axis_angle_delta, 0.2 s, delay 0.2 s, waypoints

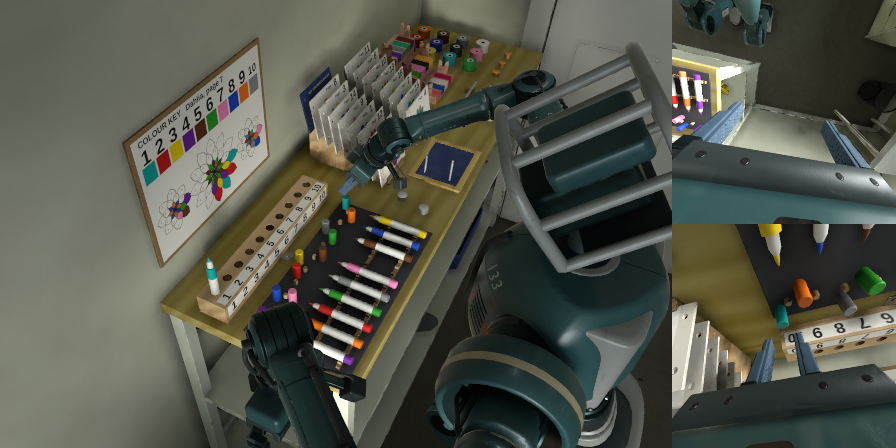R 545 -325 73, 51 1 -86, 0 100 1, 28. L 295 342 259, 0 0 -100, 0 100 0, 110. Base. Camera 61 661 1022, 33 -63 -70, -88 -47 0

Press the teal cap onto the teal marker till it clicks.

right position: 0.0 0.1 -1.2; rotation: -0.60 0.22 -0.77 0.2
left position: 0.0 0.0 0.0
base: 0.0 0.0 0.0
